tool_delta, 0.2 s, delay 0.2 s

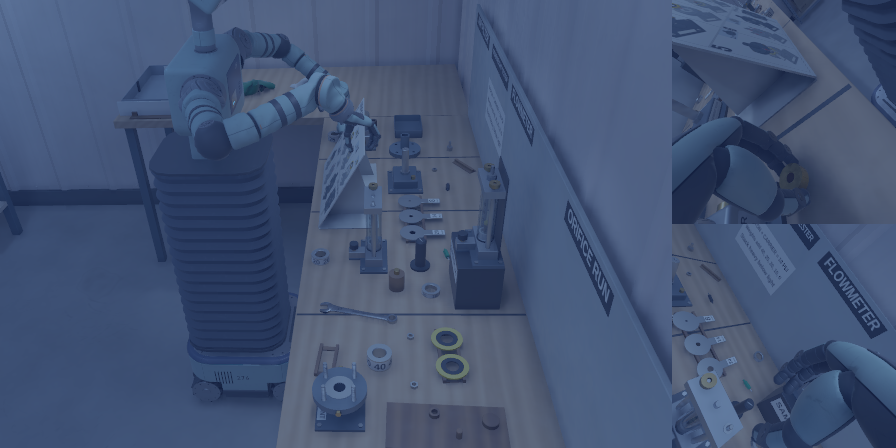R 33 765 1477, 0 100 0, 96 0 29, 40, tips 12 13 104, 20 65 105, 5 66 105. L -19 1129 2194, 0 100 0, -22 0 98, 20, tips 13 -23 104, 20 -55 106, 6 -54 105. Base. Camera 1148, -2 56 83, 100 4 0

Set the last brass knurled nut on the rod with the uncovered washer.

R500500500500500500501t500499500i501500500m500500500 L499495432500500479485t501490498i499505499m500505498 B500500500
